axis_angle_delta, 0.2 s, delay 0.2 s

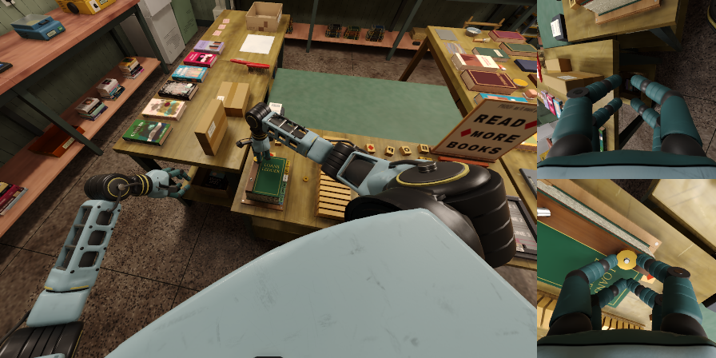R 532 -240 116, 0 0 -100, 98 -18 0, 19, tips 18 -17 131, 19 18 131, -19 5 127, -19 -5 127. L 525 74 189, 27 -54 -80, -63 53 -57, 11, tips 19 13 131, 19 -14 131, -19 -14 131, -19 14 131. Base. Head -30 60. Camera 111 -34 739, 43 -25 -87, -50 -87 0

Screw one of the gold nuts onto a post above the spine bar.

right position: -0.9 0.5 -0.1; rotation: 0.00 0.00 -1.00 33.7; gripper: 0.5; thumb: 0.0 2.1 -1.0; index: 0.0 -3.1 -1.6; middle: 0.0 -1.7 -1.0; ring: 0.0 1.7 -0.9
left position: 0.0 0.0 0.0; gripper: 1.1; thumb: 0.0 0.0 0.0; index: 0.0 0.0 0.0; middle: 0.0 0.0 0.0; ring: 0.0 0.0 0.0
base: 0.0 0.0 0.0
